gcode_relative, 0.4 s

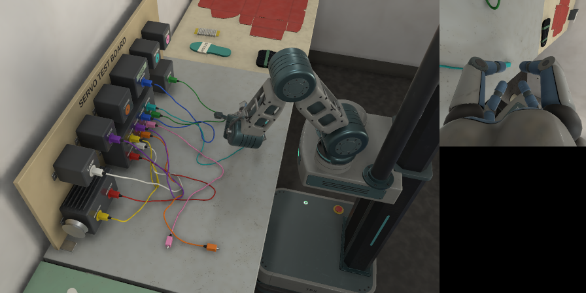R 336 -2 909, -10 -77 -63, -76 -34 55, 43, tips 0 -31 158, 32 0 157, 0 31 157, -31 0 157. Base. Camera 223 992 1932, 15 -63 -76, -97 -24 1

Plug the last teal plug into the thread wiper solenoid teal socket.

G91 G1 X-25.4 Y-1.0 Z-13.7 A-5.3 B1.1 C-8.9 S43.5
